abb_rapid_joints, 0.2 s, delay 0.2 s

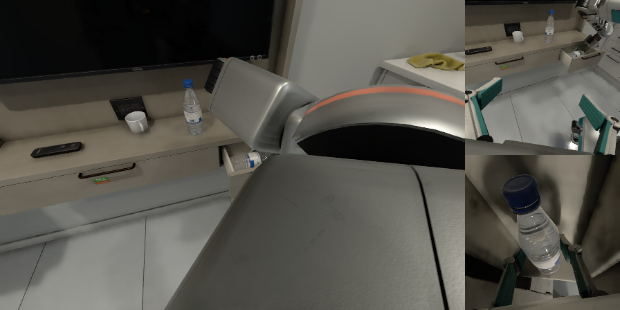R joints 105 28 122 106 70 121 129, 371 -627 666, 55 28 -78, -69 68 -24, 62. L joints 60 49 -30 144 -119 75 -24, 461 71 973, 27 -84 -47, -96 -24 -13, 144. Torso joints 160. Camera 178 -73 1243, 35 -63 -69, -88 -48 0
T_ROB_R: MoveAbsJ [105.3,28.1,122.4,106.1,69.5,121.1,128.9], vmax, fine, tool0;
T_ROB_R: g_MoveTo 62.0;
T_ROB_L: MoveAbsJ [60.3,49.2,-29.7,143.7,-119.0,74.9,-23.8], vmax, fine, tool0;
T_ROB_L: g_MoveTo 144.0;
Set_torso [160.1];

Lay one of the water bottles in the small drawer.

T_ROB_R: MoveAbsJ [103.1,28.1,124.0,104.0,71.9,120.3,130.4], vmax, fine, tool0;
T_ROB_R: g_MoveTo 74.3;
T_ROB_L: MoveAbsJ [60.4,49.2,-29.6,143.7,-119.0,74.9,-23.8], vmax, fine, tool0;
